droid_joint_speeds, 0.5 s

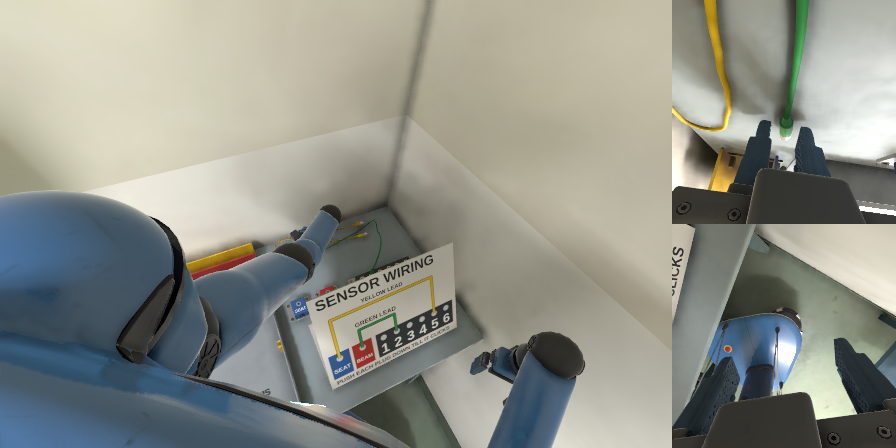R joints 4 -4 119 0 -115 -4, 396 -237 131, 0 0 -100, 0 -100 0, 94. L joints 13 38 31 -29 -93 -48, 495 420 23, -47 39 -80, -64 -77 0, 26. Torso joints 803. Base. Head 29 51. Camera 97 37 874, 55 30 -77, 48 -88 0

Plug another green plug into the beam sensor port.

[0.00, 0.00, 0.00, 0.00, 0.00, 0.00, 0.00, 0.00, 0.06, -0.16, 0.00, 0.09, 0.05, 0.72, 0.000, 0.000, 0.000, 0.000, 0.00, 0.00]
